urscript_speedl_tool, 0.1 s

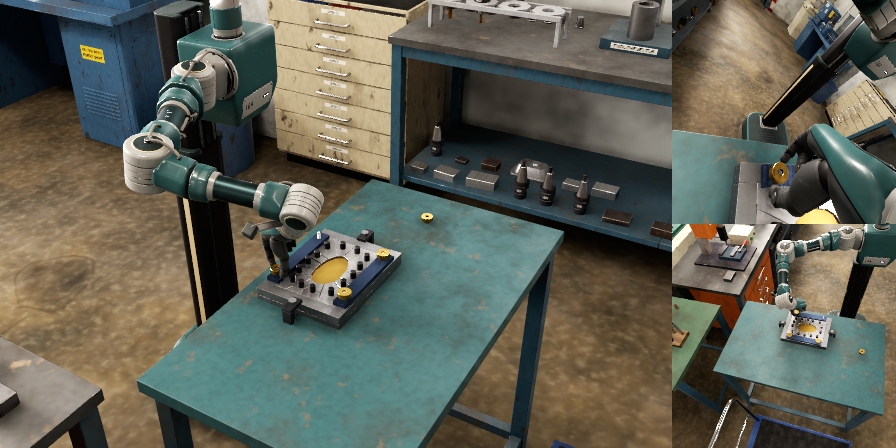R -147 937 1319, 0 100 1, -50 -1 87, 20, tips 14 22 124, 15 71 125, 7 43 71, -10 40 62, -22 40 58. Base. Camera 993, -1 53 85, 100 3 0

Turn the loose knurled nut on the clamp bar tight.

speedl(in_tool([0.000, 0.000, 0.000, 0.00, 0.00, 0.00]), a=5)
rq_move(219)
set_thumb([0.002, 0.021, 0.000])
set_index([0.000, -0.020, 0.000])
set_middle([0.000, 0.000, 0.000])
set_ring([0.000, 0.000, 0.000])
set_little([0.000, 0.000, 0.000])
set_base([0.000, 0.000, 0.00])
